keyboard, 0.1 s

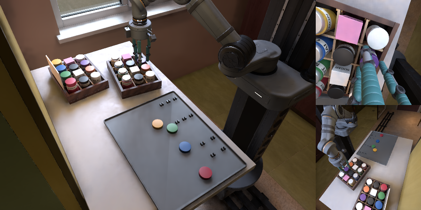R -71 705 1001, 0 100 -1, 11 1 99, 49. Camera 779, 1 72 70, 100 -2 0

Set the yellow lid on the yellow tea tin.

> d1 r10 s5 z7
